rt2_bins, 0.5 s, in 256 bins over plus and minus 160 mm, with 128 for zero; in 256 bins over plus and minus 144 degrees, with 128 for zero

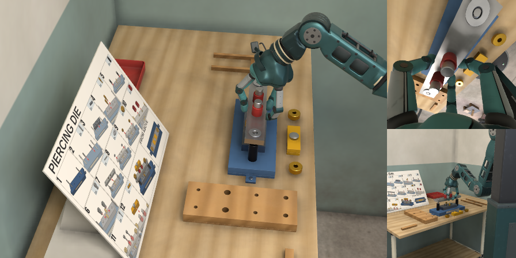R 512 156 900, 6 8 -100, -86 -50 -9, 42, tips 0 -43 152, 18 11 150, -20 12 149. Base. Camera -71 1180 1849, 46 -60 -66, -79 -62 0

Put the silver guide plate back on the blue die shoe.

0 128 128 122 128 128 128 210 128 128 128 128 128 128 128 128 128 128 128 128
